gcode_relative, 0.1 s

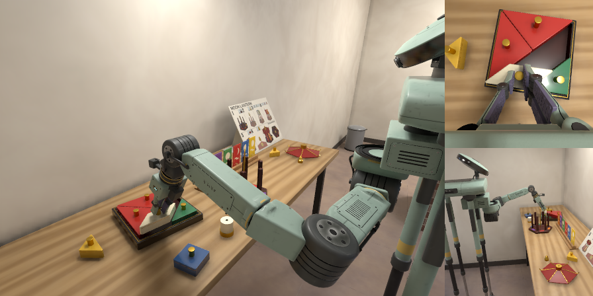R 751 323 94, 50 -7 -87, -13 -99 0, 16. Base. Camera 230 751 517, 53 -78 -34, -83 -56 0

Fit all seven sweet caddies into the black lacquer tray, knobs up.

G91 G1 X0.0 Y0.4 Z-6.7 A0.0 B0.0 C0.0 S10.1
